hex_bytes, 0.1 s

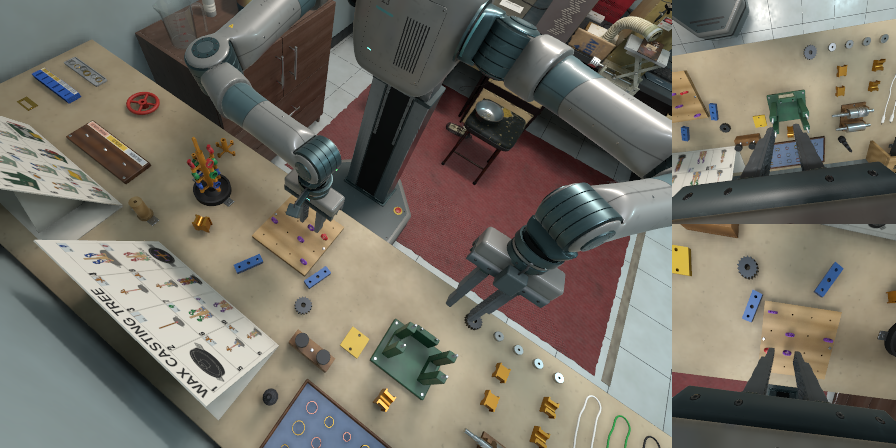R 29 739 390, 1 100 3, -81 -1 58, 35. L 311 576 146, -15 97 -21, 81 0 -58, 35. Base. Camera 1696, 11 88 46, 99 -12 0

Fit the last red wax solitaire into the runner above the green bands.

7EC7D78B7800800800B9C800800800800800800BA9800800800
